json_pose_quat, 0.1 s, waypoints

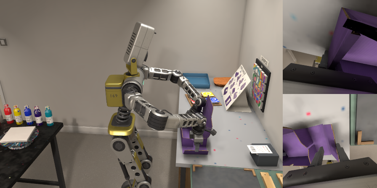R 429 -269 73, 1 20 -98, -2 -98 -20, 41. L 399 55 21, -44 1 -90, -2 -100 0, 12. Base. Camera 219 -1530 961, -7 91 -40, 100 7 -3
{"right": {"position": [0.429, -0.269, 0.073], "rotation": [0.100, -0.995, 0.008, -0.002], "gripper": 0.041}, "left": {"position": [0.399, 0.055, 0.021], "rotation": [0.003, -0.974, 0.010, 0.227], "gripper": 0.012}, "base": [0.000, 0.000, 0.000]}

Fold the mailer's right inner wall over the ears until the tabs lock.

{"right": {"position": [0.431, -0.256, 0.071], "rotation": [0.131, -0.991, 0.004, -0.003], "gripper": 0.040}, "left": {"position": [0.395, 0.055, 0.011], "rotation": [0.003, -0.967, 0.011, 0.256]}}
